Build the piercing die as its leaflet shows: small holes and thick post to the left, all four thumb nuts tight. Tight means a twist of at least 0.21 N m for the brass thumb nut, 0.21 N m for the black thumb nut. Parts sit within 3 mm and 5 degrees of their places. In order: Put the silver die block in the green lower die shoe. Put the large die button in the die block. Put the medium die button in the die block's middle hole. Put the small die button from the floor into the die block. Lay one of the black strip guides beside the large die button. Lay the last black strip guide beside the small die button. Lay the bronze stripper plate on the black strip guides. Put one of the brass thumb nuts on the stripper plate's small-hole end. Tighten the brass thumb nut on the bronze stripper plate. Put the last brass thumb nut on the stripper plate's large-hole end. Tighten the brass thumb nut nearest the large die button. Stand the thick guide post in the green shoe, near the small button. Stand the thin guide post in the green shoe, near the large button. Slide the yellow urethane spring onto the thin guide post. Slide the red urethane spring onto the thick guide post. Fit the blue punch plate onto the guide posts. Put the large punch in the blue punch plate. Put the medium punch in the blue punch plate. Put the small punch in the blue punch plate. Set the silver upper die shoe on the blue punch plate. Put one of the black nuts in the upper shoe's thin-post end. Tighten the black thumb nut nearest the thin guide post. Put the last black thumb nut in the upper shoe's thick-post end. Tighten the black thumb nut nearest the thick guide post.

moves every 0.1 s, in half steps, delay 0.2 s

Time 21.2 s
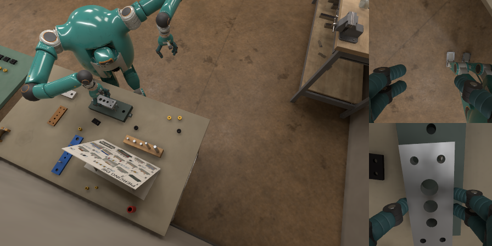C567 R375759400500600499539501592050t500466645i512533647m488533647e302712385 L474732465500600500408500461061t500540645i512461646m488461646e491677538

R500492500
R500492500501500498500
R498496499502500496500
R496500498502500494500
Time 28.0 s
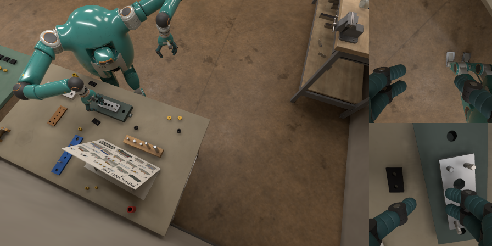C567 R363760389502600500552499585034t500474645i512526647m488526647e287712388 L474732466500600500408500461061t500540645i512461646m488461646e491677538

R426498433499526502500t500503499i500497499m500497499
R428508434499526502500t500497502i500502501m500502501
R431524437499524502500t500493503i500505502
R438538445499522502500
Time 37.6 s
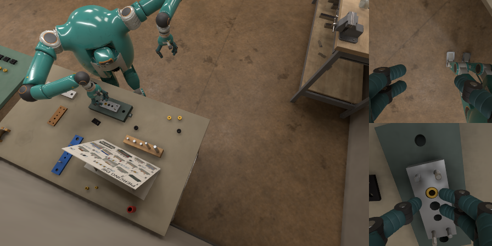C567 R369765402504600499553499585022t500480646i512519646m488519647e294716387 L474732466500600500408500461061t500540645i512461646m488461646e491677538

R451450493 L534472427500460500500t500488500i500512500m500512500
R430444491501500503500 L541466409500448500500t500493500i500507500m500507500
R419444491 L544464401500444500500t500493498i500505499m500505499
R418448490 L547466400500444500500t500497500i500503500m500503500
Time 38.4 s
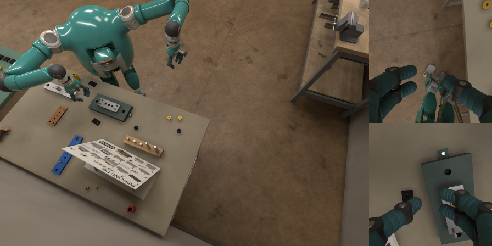C567 R345747399503600499553499585022t500480646i512519646m488519647e270702395 L489721434499600501447500415032t500524645i512475646m488475646e497679506

R411460490501500503500 L516512472498482499500t500508503i500496502m500496502
R409462489500500504500
R409466489
R412474488501500503500
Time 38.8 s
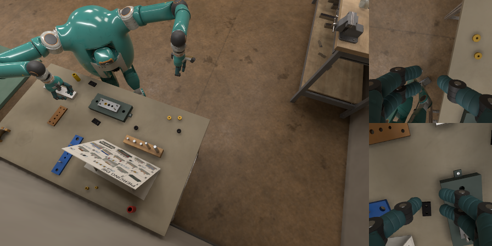C567 R326737397502600500553499584022t500480646i512519646m488519647e252691411 L495722422499600501471501404018t500517643i512481645m488481645e495680494

R427488489
R447502493
R471506497
R492502499499500502500
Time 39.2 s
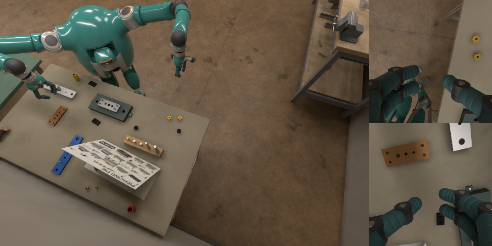C567 R307732394501600500554499584022t500480646i512519646m488519647e242677432 L495722422499600500471500404029t500524645i512478646m488478646e495680494

hold
hold
hold
B500501499
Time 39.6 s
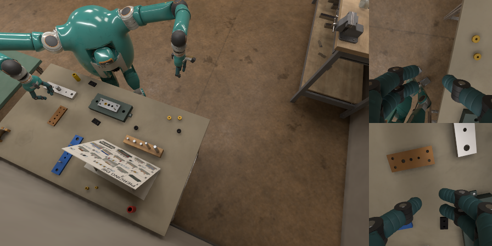C567 R303733394500600500553500585022t500480646i512519646m488519647e241674436 L495722422499600500471500404029t500524645i512478646m488477646e496680494

B500502498
B499504496
B499505495
B499507493
B499509492
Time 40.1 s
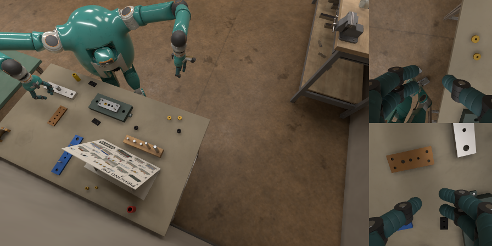C567 R303733395500600500554500584022t500480646i512519646m488519647e242674437 L496722421499600500470500405029t500524645i512478646m488477646e496680494

B499510491
B498512489
B498513487
B498515486
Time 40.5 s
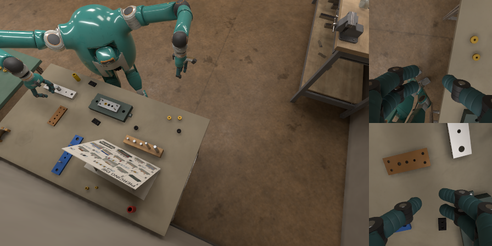C567 R304733398500600500556500583022t500480646i512519646m488519647e244674442 L497722420499600500468500405029t500524645i512478646m488477646e499680492

B498516485
B498518483
B498519482
B497520480
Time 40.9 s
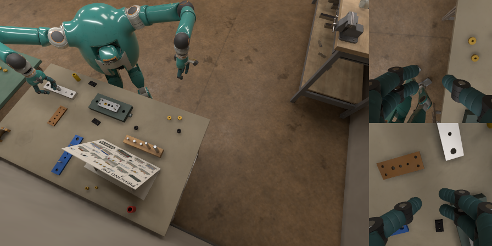C567 R305733403500600500559500581022t500480646i512519646m488519647e247674450 L499722418499600501464500407029t500524645i512478646m488477646e505680490

L500500500 B497521479
B497523478
B497525477
B497526475
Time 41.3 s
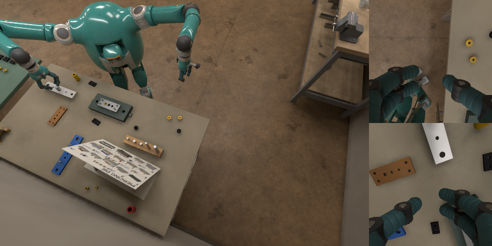C567 R308733412500600500564500577022t500480646i512519646m488519647e252674461 L502722414499600501458500409029t500524645i512478646m488477646e512680485

B497527474
B496528473
B496529472
B497530471
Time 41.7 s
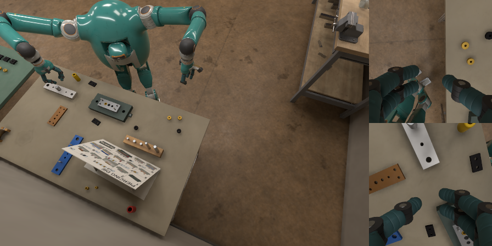C567 R312733421500600500570500572022t500480646i512519646m488519647e260674475 L506722409499600501451500413029t500524645i512478646m488477646e521680480

B497531470
B496532469
B496534468
B496534468
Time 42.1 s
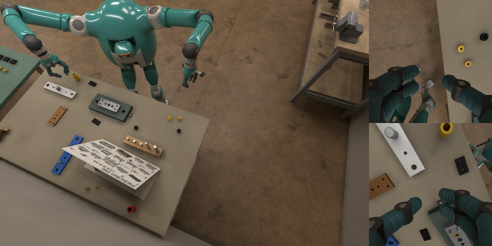C567 R317733432500600500576500565022t500480646i512519646m488519647e270674490 L509722403499600501444500417029t500524645i512478646m488477646e530680472

B496535467
B496536466
B496537465
B495537464
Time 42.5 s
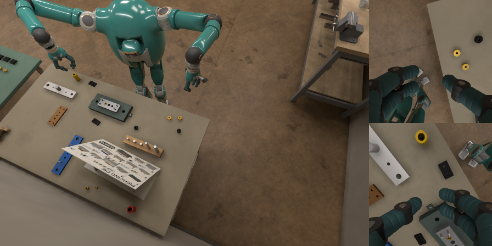C567 R324733444500600500582500557022t500480646i512519646m488519647e283674507 L512722395499600501436500423029t500524645i512478646m488477646e540680462

B495538463
B496538463
B496539463
B496540462
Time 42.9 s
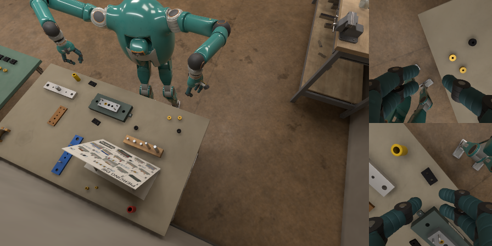C567 R333733456500600500588500548022t500480646i512519646m488519647e300674523 L515722387500600501428500431029t500524645i512478646m488477646e550680450

B496540462
B495540462
B495540462
B495540461
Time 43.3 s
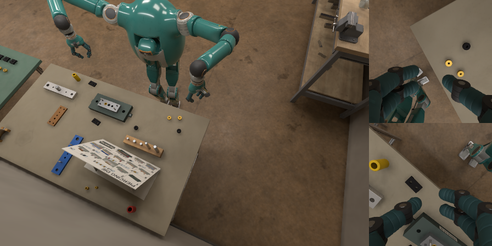C567 R345733467500600500593500537022t500480646i512519646m488519647e319674538 L517722378500600501420500440029t500524645i512478646m488477646e559680437

B496540461
B496541461
B496541461
B495541461
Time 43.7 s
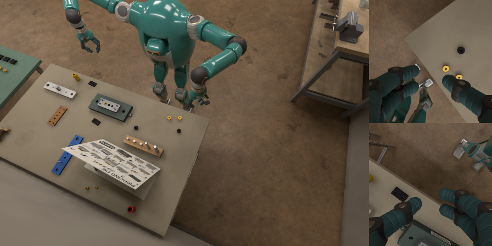C567 R357733478500600500597500526022t500480646i512519646m488519647e340674551 L517722369500600501414500450029t500524645i512478646m488477646e566680422

B495541461
B495540461
B496540462
B496540462
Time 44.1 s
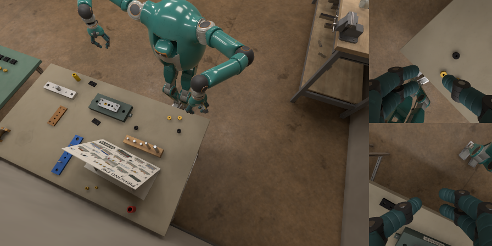C567 R371733487500600500599500514022t500480646i512519646m488519647e363674561 L517722359500600501408500460029t500524645i512478646m488477646e572680406

B496540462
B495539462
B495539463
B496538464
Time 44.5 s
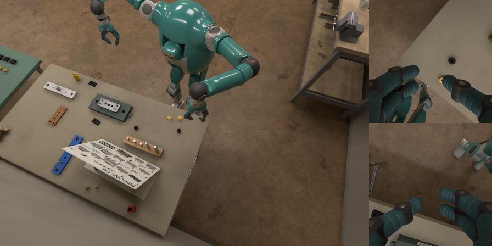C567 R386733494500600500600500502022t500480646i512519646m488519647e386674569 L515722350500600501404500471029t500524645i512478646m488477646e576680390

B496538464
B496537464
B496536465
B496536466
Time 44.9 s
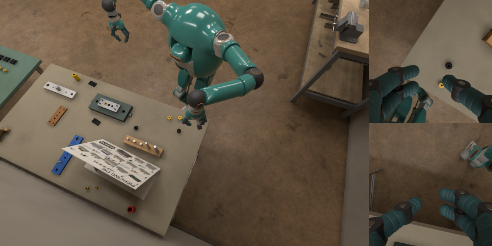C567 R400733499500600500600500491022t500480646i512519646m488519647e409674573 L513722341500600501402500482029t500524645i512478646m488477646e578680374

B496535467
B496534468
B496533468
B496532469
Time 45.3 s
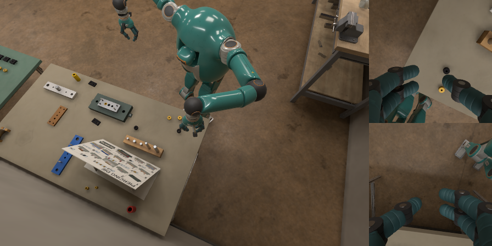C567 R415733502500600500598500481022t500480646i512519646m488519647e431674575 L510722333500600501400500493029t500524645i512478646m488477646e578680359

B496531471
B496530472
B497528472
B497527473
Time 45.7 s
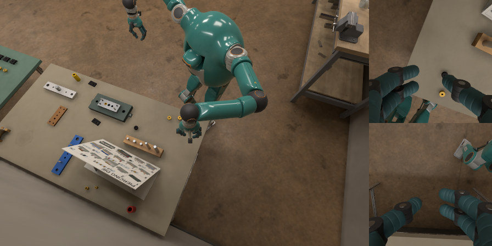C567 R428733504500600500596500471022t500480646i512519646m488519647e451674575 L507722327500600501400500502029t500524645i512478646m488477646e576680346

B497526475
B497526476
B497524477
B497523478
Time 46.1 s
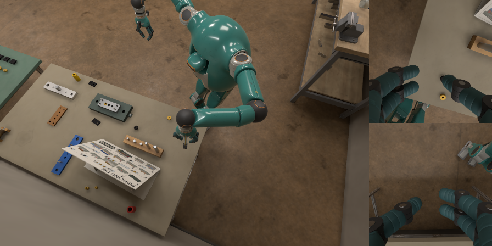C567 R439733504500600500593500464022t500480646i512519646m488519647e468674573 L503722321500600501401500511029t500524645i512478646m488477646e574680335

B497521479
B497520481
B497518483
B498517484
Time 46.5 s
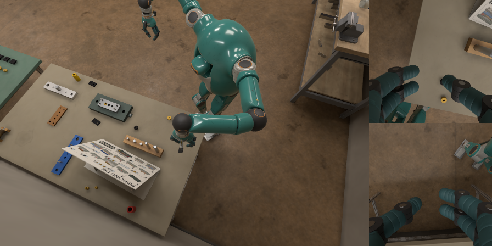C567 R448733504500600500590500457022t500480646i512519646m488519647e482674571 L500722317500600501402500517029t500524645i512478646m488477646e571680326

B498516485
B498514486
B498512488
B499511489
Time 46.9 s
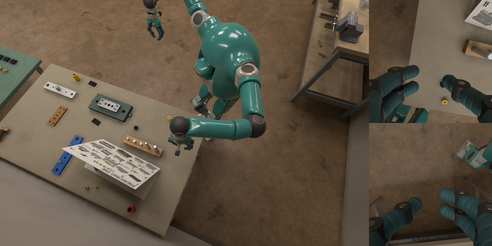C567 R455733503500600500588500453022t500480646i512519646m488519647e492674568 L497722314500600501403500522029t500524645i512478646m488477646e569680319

B499510491
B499508492
B499507494
B499505495
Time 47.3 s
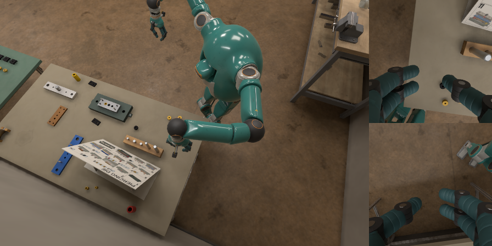C567 R460733503500600500587500450022t500480646i512519646m488519647e499674566 L495722312500600501403500526029t500524645i512478646m488477646e568680315

B499503497
hold
hold
B500501499
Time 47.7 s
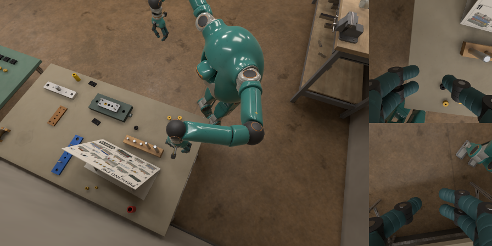C567 R462733502500600500586500449022t500480646i512519646m488519647e502674565 L494722311500600501404500527029t500524645i512478646m488477646e567680313

B500502498
B500503497
B499504496
B499505496
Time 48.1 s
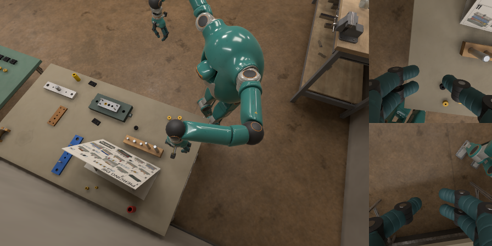C567 R462733502500600500586500448022t500480646i512519646m488519647e503674565 L494722311500600501404500527029t500524645i512478646m488477646e567680312

B499505495
B499506494
B499507493
B499508493
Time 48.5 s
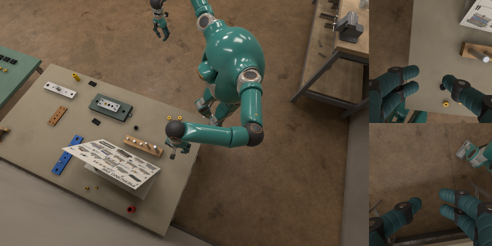C567 R464733502500600500585500447022t500480646i512519646m488519647e505674564 L494722310500600501404500529029t500524645i512478646m488477646e566680311

B499508493
B499508492
B499509491
B499510491
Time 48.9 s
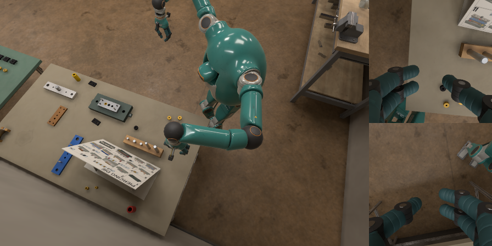C567 R467733501500600500584500445022t500480646i512519646m488519647e510674563 L492722309500600501405500531029t500524645i512478646m488477646e565680308

B499510490
B499510490
B498510490
B498511490
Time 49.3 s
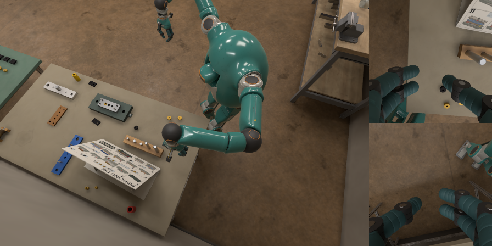C567 R470733500500600500582500443022t500480646i512519646m488519647e515674561 L491722308501600501406500533029t500524645i512478646m488477646e563680304

B498511490
B499510490
B499510490
B499510490
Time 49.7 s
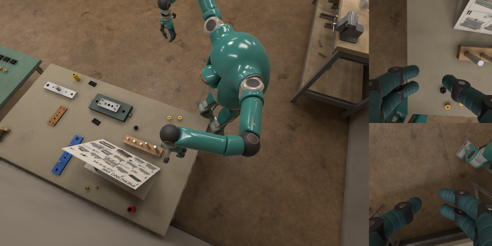C567 R475733499500600500580500441022t500480646i512519646m488519647e521674558 L489722306500600501407500536029t500524645i512478646m488477646e561680300

B499510491
B498510491
B498509491
B499508492
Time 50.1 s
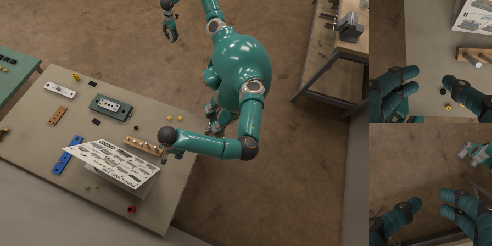C567 R479733498500600500579500438022t500480646i512519646m488519647e527674556 L487722304501600501408500539029t500524645i512478646m488477646e559680297

B499508492
B499508493
B499507494
B499506495
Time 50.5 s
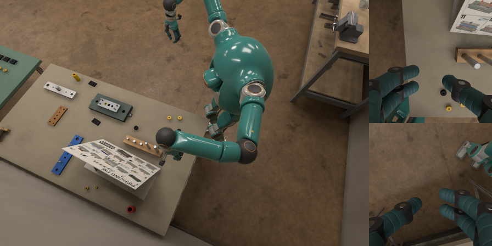C567 R482733497500600500577500436022t500480646i512519646m488519647e532674553 L485722303501600501409500541029t500524645i512478646m488477646e557680294

B499505495
B500504496
B500503496
hold
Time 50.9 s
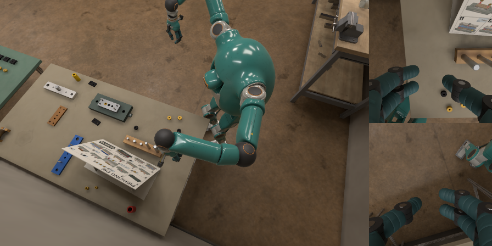C567 R484733496500600500576500435022t500480646i512519646m488519647e535674551 L484722302501600501410500543029t500524645i512478646m488477646e556680292

B500502499
hold
hold
hold
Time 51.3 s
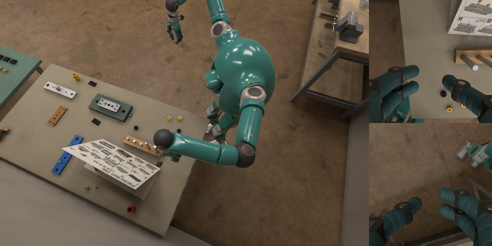C567 R485733496500600500575500434022t500480646i512519646m488519647e536674551 L484722302501600501410500544029t500524645i512478646m488477646e555680291

hold
hold
hold
hold
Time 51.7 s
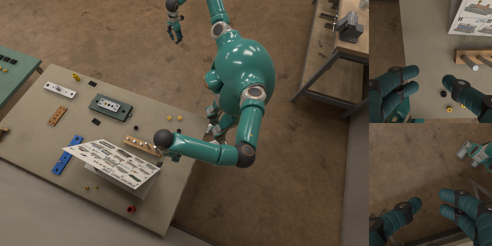C567 R485733496500600500575500434022t500480646i512519646m488519647e536674551 L484722302501600501410500544029t500524645i512478646m488477646e555680291

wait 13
B497503493
B492510479
B487518464
B482525452
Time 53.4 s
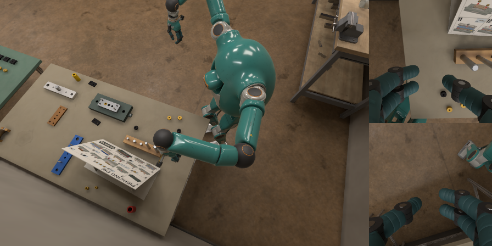C567 R486733496500600500575500434022t500480646i512519646m488519647e538674551 L483722302501600501410500544029t500524645i512478646m488477646e555680290

B479530443
B477533436
B477533434
B478531438
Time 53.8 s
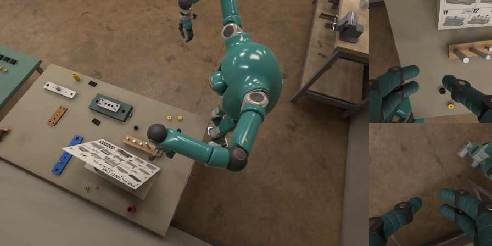C567 R506733500500600500565500424022t500480646i512519646m488519647e565674547 L477722308501600501417500556029t500524645i512478646m488477646e546680287

B480528445
B483523454
B488516467
B494508483
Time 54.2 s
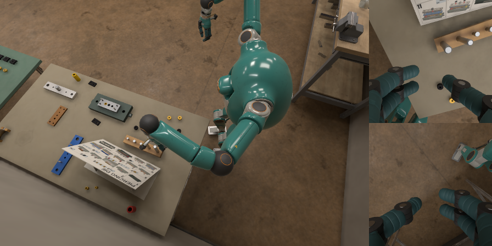C567 R535733500500600500549500413022t500480646i512519646m488519647e601674535 L469722317501600501430500571029t500524645i512478646m488477646e533680283

B498503494
B500502497
B498505494
B496509489
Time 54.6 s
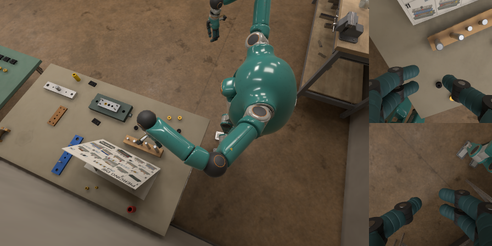C567 R545733499500600500544500410022t500480646i512519646m488519647e613674529 L467722321501600500434500575029t500524645i512478646m488477646e528680283

B494513485
B493516481
B493518478
B492521475
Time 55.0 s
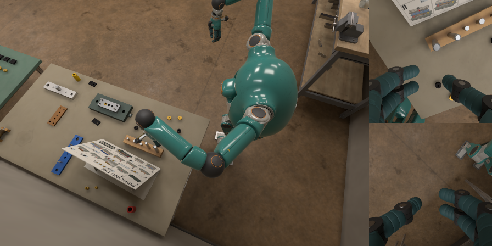C567 R547733498500600500541500409022t500480646i512519646m488519647e618674525 L466722322501600500436500577029t500524645i512478646m488477646e526680281

B490523471
B489526468
B489528465
B488530463
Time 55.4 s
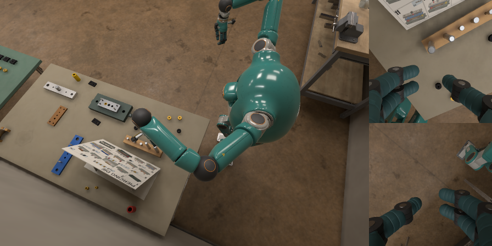C567 R558733491500600500534500406022t500480646i512519646m488519647e629674514 L462722323501600500443500582029t500524645i512478646m488477646e519680278

B488532461
B487534459
B486536457
B486537455
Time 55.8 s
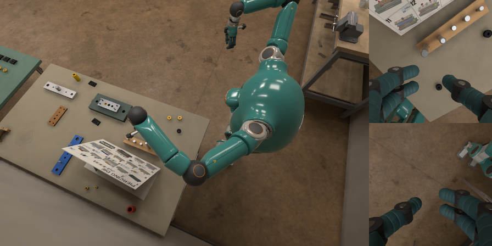C567 R572733482500600500523500403022t500480646i512519646m488519647e645674496 L458722325501600500452500588029t500524645i512478646m488477646e509680274

B485538453
B485539453
B485539452
B485540452
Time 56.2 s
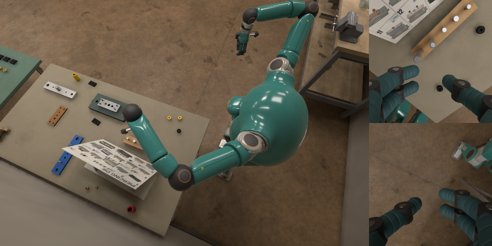C567 R587733468500600500509500400022t500480646i512519646m488519647e662674472 L452722328501600500465500594029t500524645i512478646m488477646e496680271

B485540452
B485539452
B485539452
B485538453
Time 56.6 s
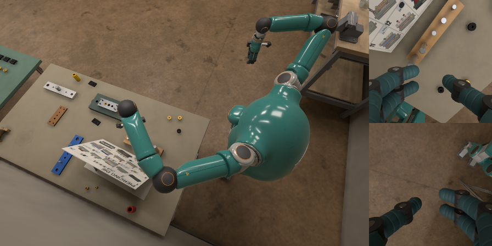C567 R599733453500600500496500400022t500480646i512519646m488519647e675674444 L448722332501600500477500597029t500524645i512478646m488477646e482680269

B486537455
B486536456
B487535458
B487533460
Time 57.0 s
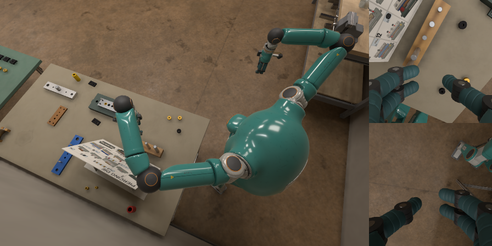C567 R612733432500600500480500402022t500480646i512519646m488519647e685674415 L443722337501600500493500600029t500524645i512478646m488477646e468680270

B488531462
B488529464
B489527467
B490524470
